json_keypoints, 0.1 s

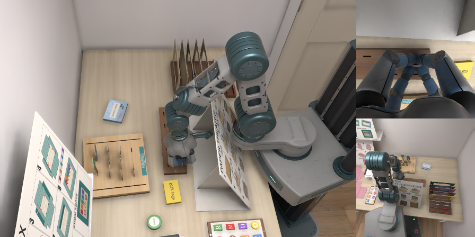R 417 -113 855, -13 4 -99, 89 45 -10, 4, tips 0 -11 157, 10 0 157, 0 13 156, -12 0 157. Base. Camera 776 471 2017, -29 -52 -80, -91 40 7
{"arm": {"points": [433.1, -117.8, 973.6, 406.3, -118.2, 856.0, 428.0, -107.1, 853.5], "thumb": [0.0, -10.8, 156.7], "index": [10.4, 0.0, 157.1], "middle": [0.0, 12.6, 156.0], "ring": [-12.2, 0.0, 156.6]}, "base": [0.0, 0.0, 0.000]}

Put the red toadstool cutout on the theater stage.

{"arm": {"points": [433.1, -117.8, 976.1, 408.3, -117.1, 858.3, 426.0, -108.1, 856.3], "thumb": [0.0, 2.6, 148.8], "index": [-11.1, 0.0, 143.2], "middle": [0.0, -5.4, 144.6], "ring": [8.7, 0.0, 143.7]}}
